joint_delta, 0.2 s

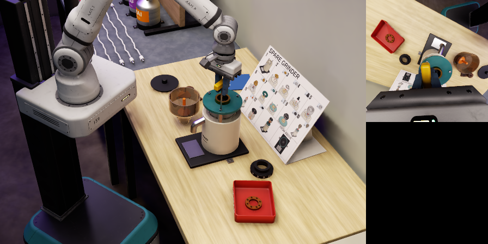R joints -25 23 108 0 49 121, 510 209 299, 0 0 -100, -99 11 0, 16. Torso joints 574. Base. Camera 1201 -1017 1343, -43 63 -64, 82 57 0

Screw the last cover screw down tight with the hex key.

R500499504499495780485 B500500500
